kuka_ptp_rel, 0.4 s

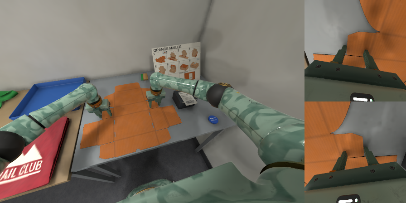R joints 72 24 -79 69 98 -96 70, 562 -154 14, 1 4 -100, 7 -100 -4, 52. L joints 71 25 -76 70 97 -97 67, 565 166 14, 2 -4 -100, -8 -100 4, 52. Torso joints 316. Base. Head -16 49. Camera 148 -21 549, 63 -18 -76, -27 -96 0

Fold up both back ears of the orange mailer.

R: PTP_REL {A1 -0.03, A2 0.31, A3 0.02, A4 0.45, A5 0.04, A6 -0.08, A7 0.16}
R: GRIP(50.1)
L: PTP_REL {A1 -0.02, A2 0.17, A3 -0.03, A4 0.48, A5 0.03, A6 -0.13, A7 0.36}
L: GRIP(50.0)
